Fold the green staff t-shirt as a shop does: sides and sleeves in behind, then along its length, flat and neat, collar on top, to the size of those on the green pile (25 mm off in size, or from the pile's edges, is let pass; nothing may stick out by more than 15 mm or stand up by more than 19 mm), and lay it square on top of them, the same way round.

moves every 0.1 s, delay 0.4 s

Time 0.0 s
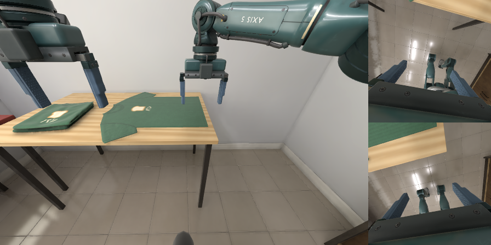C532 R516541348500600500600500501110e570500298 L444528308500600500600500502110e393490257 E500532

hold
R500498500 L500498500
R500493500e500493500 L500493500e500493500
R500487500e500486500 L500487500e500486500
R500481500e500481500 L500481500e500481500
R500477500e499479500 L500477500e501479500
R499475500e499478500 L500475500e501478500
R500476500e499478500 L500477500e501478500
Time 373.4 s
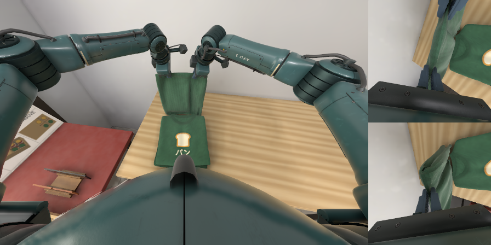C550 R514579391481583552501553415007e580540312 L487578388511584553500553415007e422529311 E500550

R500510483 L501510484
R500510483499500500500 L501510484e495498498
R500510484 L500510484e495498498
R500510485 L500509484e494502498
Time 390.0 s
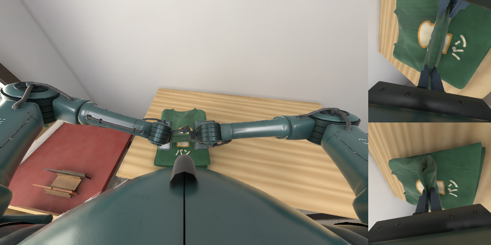C550 R515623335488585551501551414007e595564301 L487623333505585552500552415007e412549307 E500550

R500481519 L500480520499500499500
R500481520500500500500 L500480520
R500481520 L500480519
R500481520e499494502 L500480519e503486501
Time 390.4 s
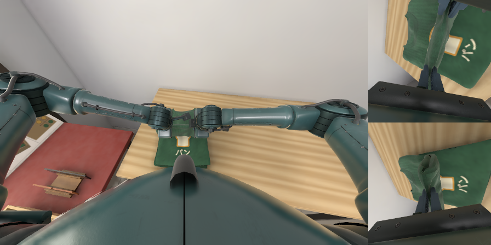C550 R515616342488585551500551414007e595559303 L487615339505585552500552415007e412544307 E500550

R499481519500500500500e496486505 L500481519500500500500
R500482518e494484506 L500482519
R500482519499500499500 L499482518499500500500
R500483518 L500482517
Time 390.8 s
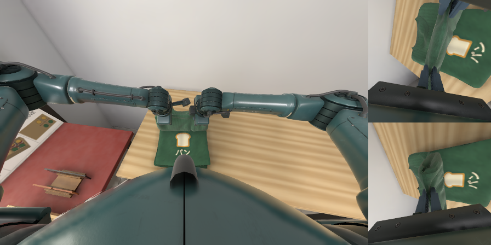C550 R515606352488586550500551414007e594554305 L487605349506586551500551414007e411539307 E500550

R500483517 L500483517
R500484516500500500500 L500483516500500500500
R500485515 L500484515
R500486514499500500500 L500486514499500499500
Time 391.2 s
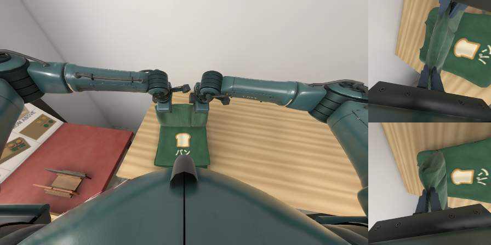C550 R515598360488586549501550413007e592549307 L487597358505586550500550413007e413534308 E500550

R500487513 L500487513
R500488512 L499487512
R500489511500500500500 L500488511500499500500
R500490510 L500490510499500500500
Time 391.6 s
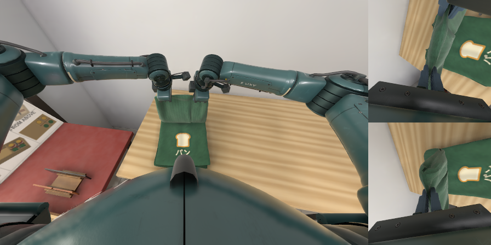C550 R515591367488587549501549413007e589545309 L487590365505587549500549413007e414531308 E500550

R500491509499500500500 L500491508
R500492508 L500492507
R500494506 L500494506
R500496503 L500497503
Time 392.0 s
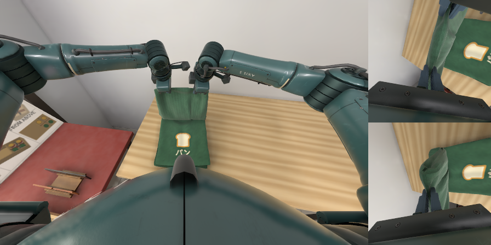C550 R515586373488587547501548412007e586542310 L487585370506587548500548413007e416529309 E500550

hold
L500499500
hold
hold
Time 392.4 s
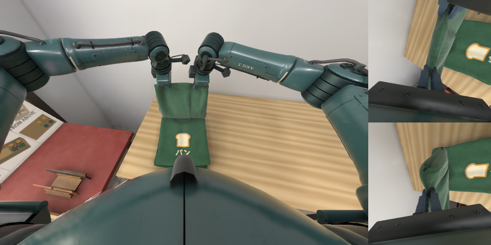C550 R515582376488588546500547412007e584541311 L487582374506588547500547412007e418528309 E500550

hold
hold
hold
hold
hold
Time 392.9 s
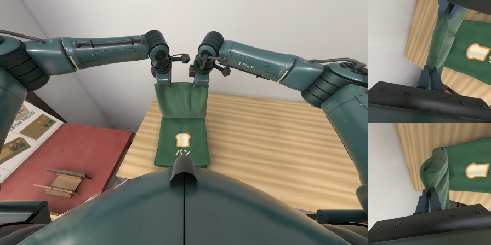C550 R515582376488588547500547412007e584541311 L487581374506588548500548412007e418528309 E500550

hold
R500497502 L500497502
R500494504 L500494504
R500492505 L500491505
R500491506 L500490506
R500490508 L499489508
R500489510 L499489509
R500488510 L500488510e507492501
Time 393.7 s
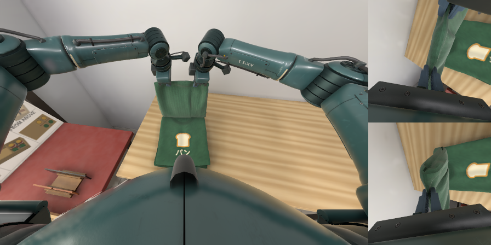C550 R515580377488588547501547412007e584540311 L487580375506588548500548412007e418528309 E500550

R500487511 L501487511
R500486512 L500486512500500500500
R500487513 L499487512
R500487514 L500487514
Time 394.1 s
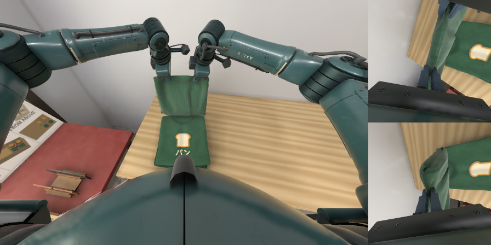C550 R515576381488588546501547412007e582538312 L487575379506588547500548412007e420526310 E500550

R500488515 L500488514
R500489516 L500489515
R500490516 L499490516
R500490516501500500500 L499490516
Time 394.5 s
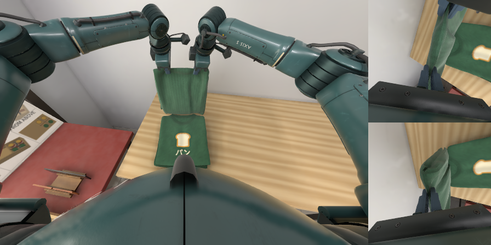C550 R515570387488588546500547412007e578535313 L487569384506588547500547412007e424524310 E500550

R500491517502500500500 L499491517502500500500
R500492518 L500492517
R500492518502500500500 L500492517503499500500
R500493517503500500500 L499493517503499500500
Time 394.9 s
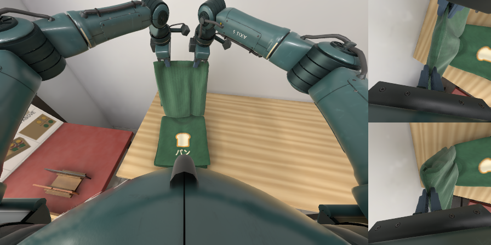C550 R515565394488588546500547412007e572532314 L487564391505588547500547412007e429523312 E500550

R500495516503500500500 L499495516503500500500
R500498515503500500500 L500498515
R500500514 L500499514502500500500
R500501513502501499500 L500501512503500500500
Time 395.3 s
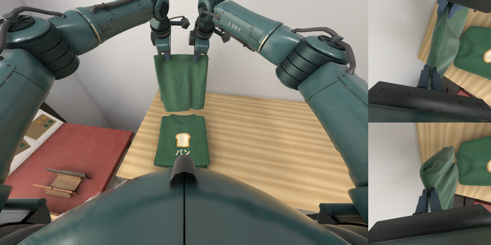C550 R515562401488587548501549413007e564530315 L487561399505587550500550413007e436523313 E500550

R499503511503500499500 L499503511
R500504510 L499504509502500500500
R501505509502500500500 L500505508
R500504507 L500505507502500501500
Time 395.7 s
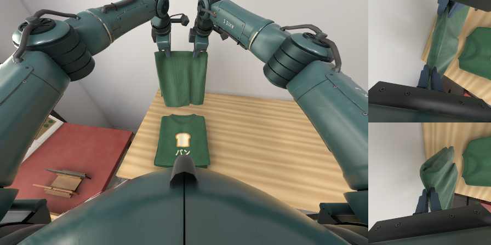C550 R515561408488585551500551414007e557529315 L487560405506585552500552415007e443524313 E500550

R500504506 L500504505
L500501503
hold
hold
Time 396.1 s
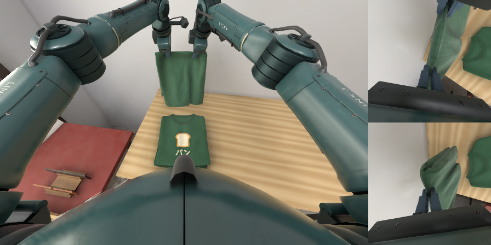C550 R515563412488584553501554416007e550529314 L487562409506584553500554416007e448526314 E500550

hold
R500500500
hold
hold
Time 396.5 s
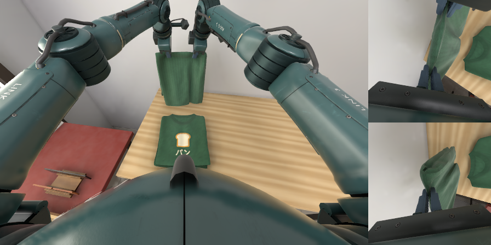C550 R514564413488584554501554416007e546529314 L487563411505584554500555416007e450527314 E500550

hold
hold
hold
hold
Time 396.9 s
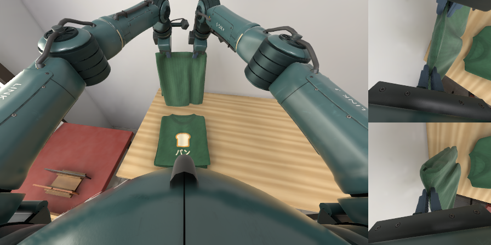C550 R515564413488584554501554416007e546529314 L487563411505584554500555416007e450527314 E500550

hold
hold
hold
hold
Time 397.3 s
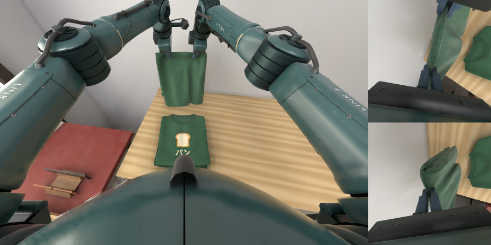C550 R515564413488584554501554416007e546529314 L487563411505584555500555416007e450527314 E500550

L500500500
hold
hold
hold
hold
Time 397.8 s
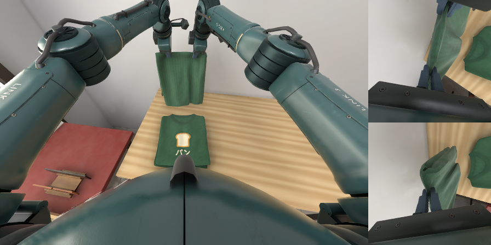C550 R515564413488584554501554416007e546529314 L487563411505584555500555416007e450527314 E500550

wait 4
R500500500501501499500
hold
R501500500500501498500 L499500500
R501501500500501498500 L499501500
R500501500500502498500
R501502501500502498500 L500501500
